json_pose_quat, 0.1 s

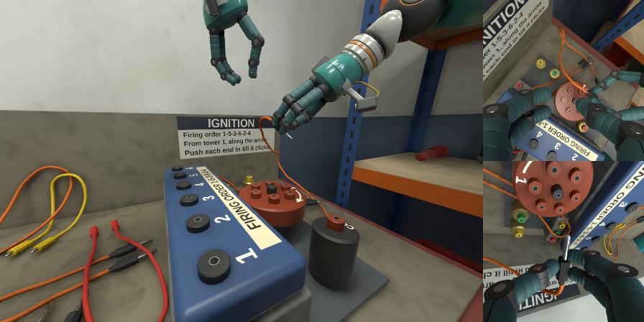R 537 -123 1065, 33 64 -69, -74 63 23, 8, tips 0 -13 145, 12 12 146, -12 12 146. L 587 -39 1175, 22 -33 -92, -58 -80 15, 27, tips 0 23 146, 12 -22 147, -12 -22 147. Base. Head -4 13. Camera 201 -7 1071, 97 -7 -23, -7 -100 0
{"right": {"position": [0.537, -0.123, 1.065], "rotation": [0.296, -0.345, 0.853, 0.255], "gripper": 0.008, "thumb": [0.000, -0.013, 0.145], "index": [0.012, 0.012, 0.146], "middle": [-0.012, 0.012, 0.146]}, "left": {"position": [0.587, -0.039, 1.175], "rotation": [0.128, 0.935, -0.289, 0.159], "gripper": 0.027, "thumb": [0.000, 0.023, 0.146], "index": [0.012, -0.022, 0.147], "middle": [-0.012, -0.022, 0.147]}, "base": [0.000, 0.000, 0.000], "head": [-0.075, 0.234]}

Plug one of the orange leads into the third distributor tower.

{"right": {"position": [0.546, -0.098, 1.072], "rotation": [0.392, -0.454, 0.759, 0.251], "gripper": 0.000, "thumb": [0.000, -0.002, 0.140], "index": [0.012, 0.002, 0.142], "middle": [-0.012, 0.003, 0.143]}, "left": {"position": [0.587, -0.038, 1.175], "thumb": [0.000, 0.023, 0.145]}}
